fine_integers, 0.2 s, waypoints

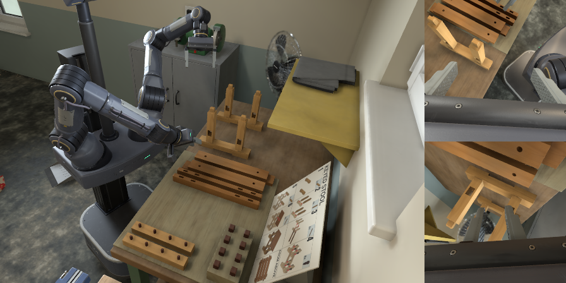R 392 161 168, 8 78 -62, -78 -34 -53, 28. L 193 386 377, 43 -44 -79, -71 -71 0, 110. Base. Camera 1048 -514 928, -50 60 -62, 74 67 5
39204,16058,16840,-20263,10169,3929,2771,19304,38600,37650,25439,-10568,8757,11000,0,0,0

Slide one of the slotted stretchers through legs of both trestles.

39600,14942,15906,-20632,9502,1798,2771,19293,38594,37659,25457,-10577,8752,11000,-5,-23,-7
